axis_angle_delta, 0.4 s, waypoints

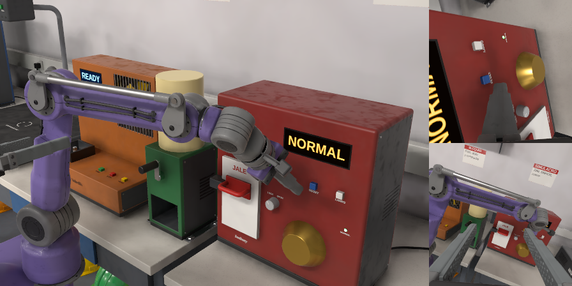R 287 13 479, -16 98 -7, 96 18 20, 80. L 482 480 283, 22 68 -70, -15 -69 -71, 0. Camera 934 -324 746, -61 71 -37, 76 65 0

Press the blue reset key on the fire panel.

right position: 0.0 0.0 0.0
left position: 1.9 2.2 0.0; rotation: -0.39 -0.77 -0.51 0.1
